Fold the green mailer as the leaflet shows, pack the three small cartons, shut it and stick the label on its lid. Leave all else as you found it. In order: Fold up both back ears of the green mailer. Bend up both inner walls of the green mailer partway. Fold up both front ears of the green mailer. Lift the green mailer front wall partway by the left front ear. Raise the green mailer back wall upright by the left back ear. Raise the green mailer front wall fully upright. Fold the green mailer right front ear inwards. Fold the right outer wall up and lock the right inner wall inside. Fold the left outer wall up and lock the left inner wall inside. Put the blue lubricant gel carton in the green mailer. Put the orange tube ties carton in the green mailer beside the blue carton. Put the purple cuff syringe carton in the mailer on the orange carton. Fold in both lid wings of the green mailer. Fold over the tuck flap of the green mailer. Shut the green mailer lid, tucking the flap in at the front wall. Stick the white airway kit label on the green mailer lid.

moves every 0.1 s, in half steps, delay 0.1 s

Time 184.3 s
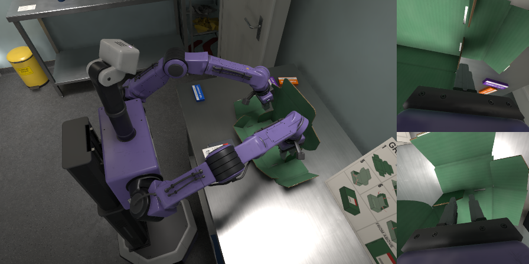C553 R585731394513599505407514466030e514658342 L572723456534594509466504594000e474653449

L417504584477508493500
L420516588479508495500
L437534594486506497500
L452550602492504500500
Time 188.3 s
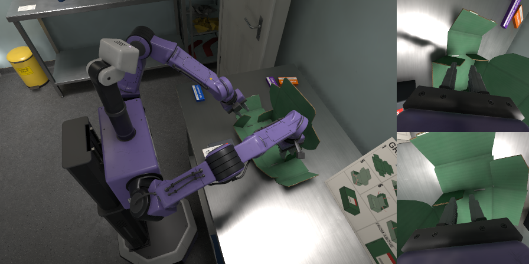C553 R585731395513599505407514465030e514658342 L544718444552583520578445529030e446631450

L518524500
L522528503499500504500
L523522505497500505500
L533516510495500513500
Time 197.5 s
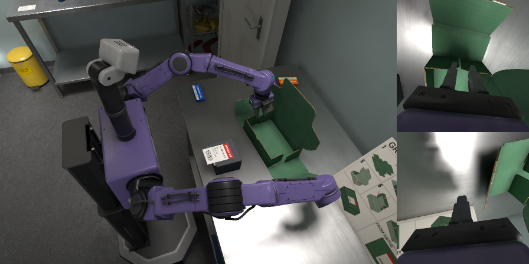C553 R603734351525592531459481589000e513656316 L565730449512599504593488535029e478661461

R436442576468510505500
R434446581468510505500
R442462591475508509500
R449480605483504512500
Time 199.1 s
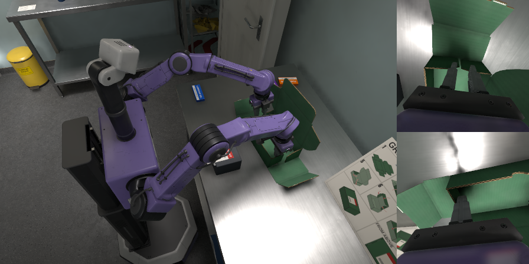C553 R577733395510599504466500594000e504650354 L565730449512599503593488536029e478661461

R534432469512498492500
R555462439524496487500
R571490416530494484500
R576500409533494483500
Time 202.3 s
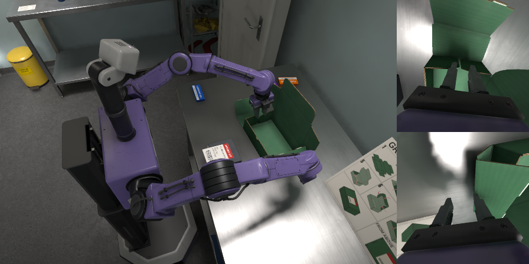C553 R594731373523591534459477588049e510650326 L565730449512599504593488535029e478661461

hold
hold
hold
R497488524507498504500
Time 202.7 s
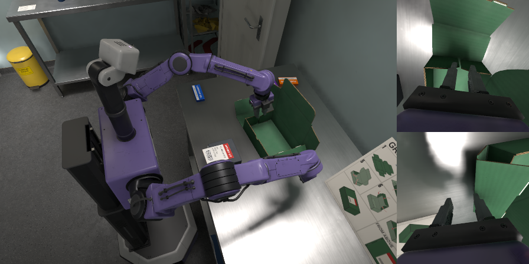C553 R594731374523591536458476588049e510650326 L565730449512599504593487535029e478661461

R488468542513496505500
R480460567517494508500
R477466581515494507500
R479488583515494507500
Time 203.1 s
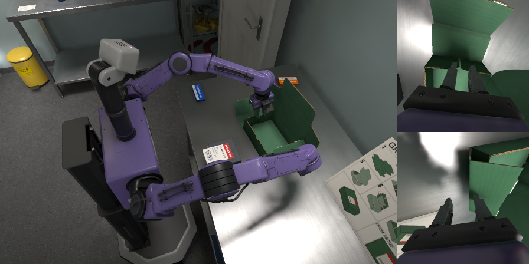C553 R590725382519588543457468584049e509649325 L565730449512599504593488535029e478661461

R481512576513494505500
R481532557505498503500
R478540542494502499500
R484538533488504497500
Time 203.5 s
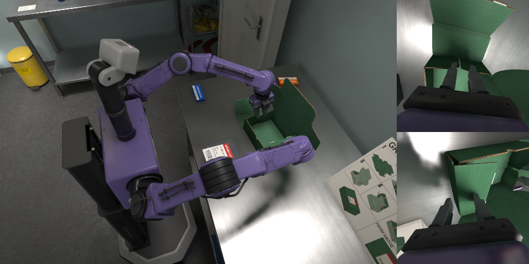C553 R585726394516586549456462581049e510650328 L565730449512599504593488536029e478661461

R492534527485506494500
R502534519479508493500
R506538512471512491500
R508546508465512490500
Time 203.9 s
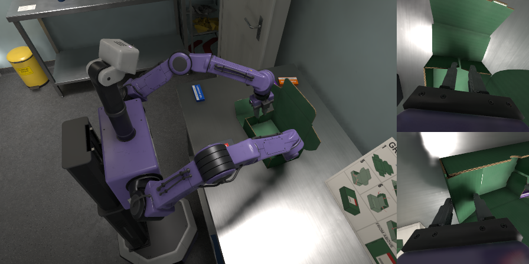C553 R583731398522590538458473587050e507647336 L565730449512599504593487536029e478661461

R511550505465514490500
R513550499469512491500
R516546493476510490500
R521530490488506483500
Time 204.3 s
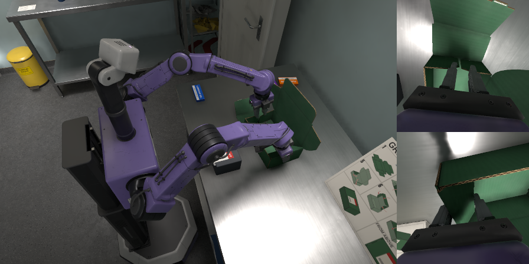C553 R583738398530594517465494593050e502648352 L565730449512599503593488536029e478661461

R527512492500504475500
R530498493507502471500
R532492493509500469500
R530492493511500470500
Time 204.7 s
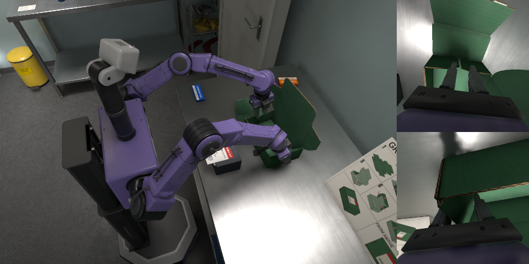C553 R586739396544588516466500594050e499648357 L565730449512599503593488536029e478661461

R528494492511500472500
R522498495506500481500
hold
hold
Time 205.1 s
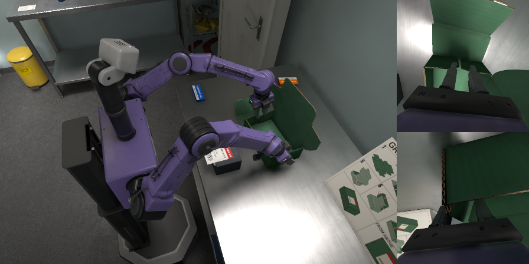C553 R589737396557579522466499594050e497645356 L566730449512599503593488536029e478661461

hold
R511506498498502500500
hold
hold
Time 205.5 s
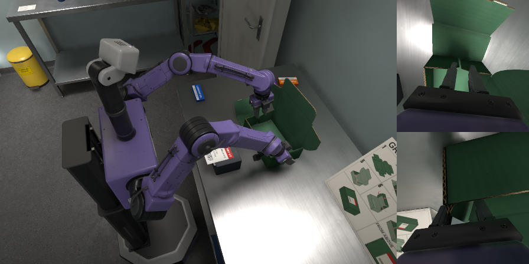C553 R589737395558579522466499594050e497645356 L566730449512599503593488536029e478661461

hold
R511508498e506500493
Re510500484
Re514500476
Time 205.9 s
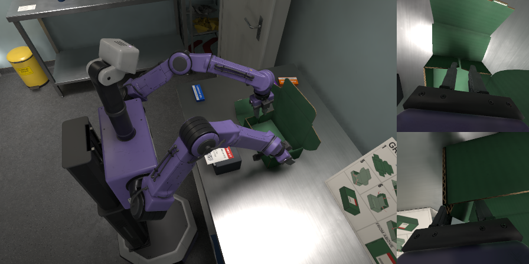C553 R589737395558579521466499594050e497645356 L566730449512599503593488536029e478661461

Re514500476
Re514500474
Re516500473
Re517502469
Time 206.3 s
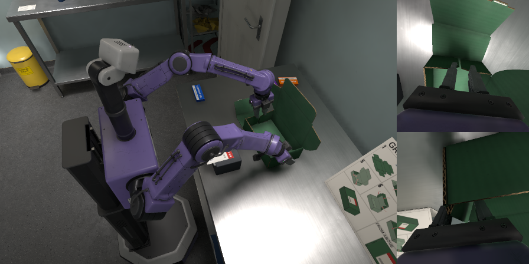C553 R589737395558579521466499594050e499645352 L566730449512599503593488536029e478661461

Re521504464
Re522508458
R511508498498500500473e525510454
R512506494496500499500e517508469
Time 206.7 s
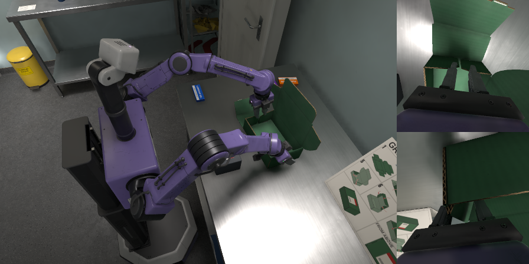C553 R589737395558578521466499594049e503646345 L566730449512599503593488536029e478661461

R518506484490500498500e507504487
R519508482484502496500e497500514
R519512480479502493500e490500533
R517518479477502493496
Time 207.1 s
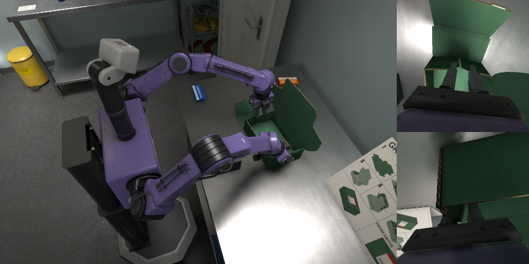C553 R590738395559578519465503594026e505647342 L565730450512599503592488536030e478661461

R517524479475502492500
R517528477477502493500
R517534479479502495496
R517538479484502498509
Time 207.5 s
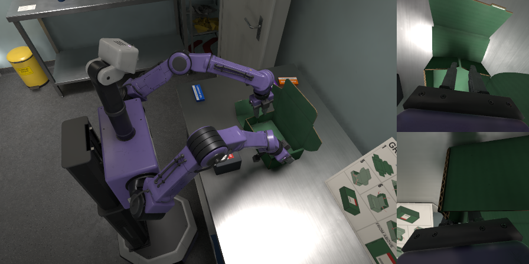C553 R590738394563577511465515593023e503646348 L565730450512599503592487536030e479661461

R517542481e508516520
R517540481492502500500e507514514
R511510498500500502500 L513508499500500502500
hold
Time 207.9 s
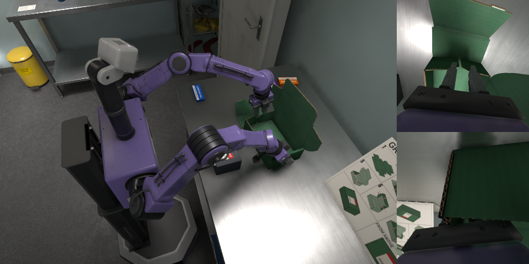C553 R590740393563578508466519592024e503647350 L565730450513599503592487536030e479661461

hold
R511506498
hold
hold
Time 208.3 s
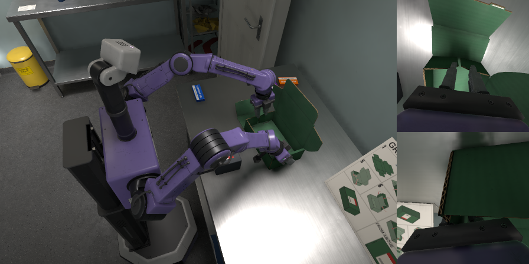C553 R591740393561578508465518592023e504647347 L566730449512599502593488536030e479662461

R508506500 L504510501
hold
R509508498501502496500
R510510492503504497500 L504510501
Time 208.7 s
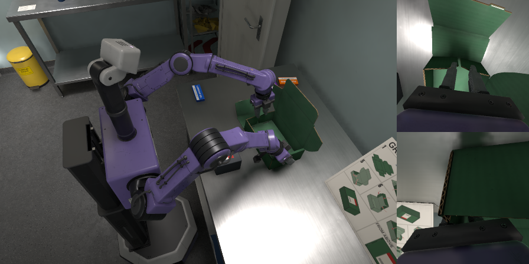C553 R591740393562578509465518592023e503647348 L566730449512599503593488536030e479662461

R513516489499504494500
R513524487493502494500
R514530485491500494500
R511532486
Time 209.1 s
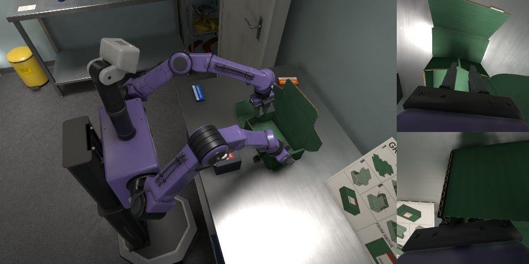C553 R591740393563577507466519592023e503647350 L566730450512599502592488536030e479662461

R506506499502500500500 L507504497
R506504499
hold
hold
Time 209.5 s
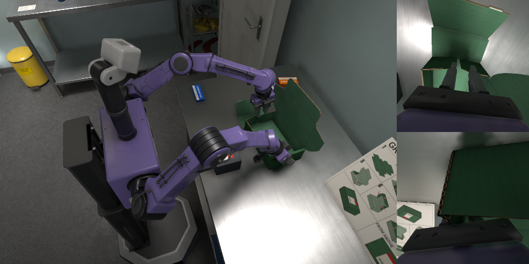C553 R591740392562578507466519592023e503647349 L567729450512599503592488536030e478661461

hold
R506504501 L502508502
hold
R506506501
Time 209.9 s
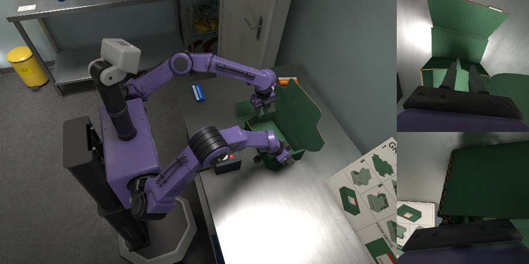C553 R591740392563578507466519592023e503647349 L567729450512599503592488536030e478661461

R504508501502500498500
R504510499
R505516495500502498500
R506524491495502497500
